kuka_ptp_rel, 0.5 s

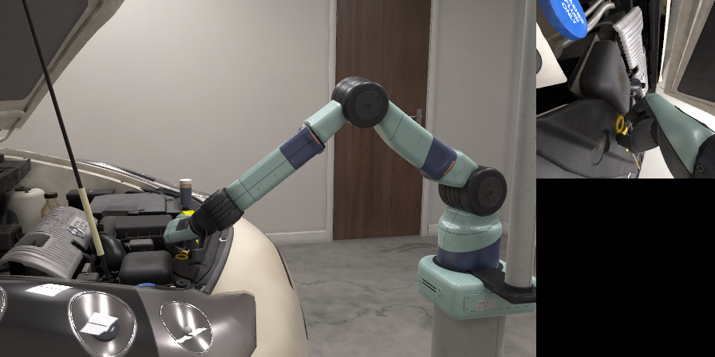R joints -98 56 -11 73 -72 44 65, 166 696 814, 66 -13 -74, 34 93 14, 8, tips 15 31 125, 15 63 126, 6 44 74, -10 40 66, -21 39 59. Camera -1082 713 1211, 97 -18 -17, -19 -98 0

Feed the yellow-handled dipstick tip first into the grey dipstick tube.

GRIP(0.0)
SET_thumb({thumb_x 1.9, thumb_y 14.2, thumb_z -6.1})
SET_index({index_x 2.9, index_y -13.7, index_z -5.8})
SET_middle({middle_x 0.2, middle_y 0.2, middle_z -4.5})
SET_ring({ring_x 0.1, ring_y -0.2, ring_z -5.5})
SET_little({little_x -0.4, little_y 0.0, little_z -3.4})
